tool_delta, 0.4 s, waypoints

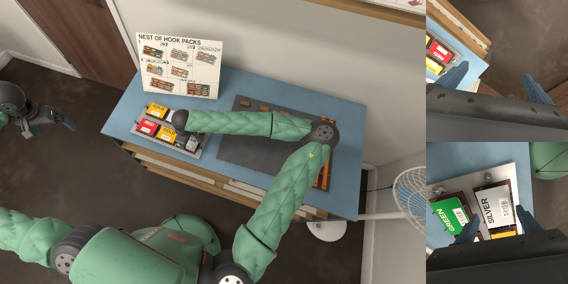R -107 939 387, 0 100 0, -38 0 -92, 74. L -570 709 332, 0 100 0, -98 0 -17, 110. Base. Camera 1000, 2 93 37, 100 -2 0

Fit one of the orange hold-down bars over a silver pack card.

R521490410500500517460 L500500500 B500500500
